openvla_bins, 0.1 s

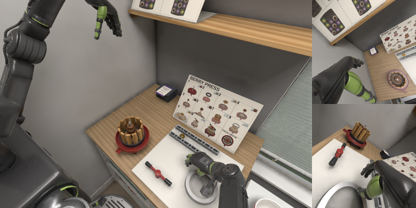R 171 300 715, -7 62 78, -57 -67 48, 35, tips 15 22 124, 24 72 126, 6 72 125, -10 41 66, -21 39 60. L -182 -267 594, -8 85 53, -50 42 -76, 96, tips 15 12 123, 21 -106 124, 4 -106 125, -13 -107 122, -28 -104 102. Base. Camera 1651, -2 -72 -69

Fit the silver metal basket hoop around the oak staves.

128 135 133 128 128 128 94 128 128 128 128 128 128 128 128 128 128 128 128 128 128 128 128 128 128 128 128 128 255 128 128 128 128 128 128 128 128 128 128 128 128 128 128 128 128 128 128
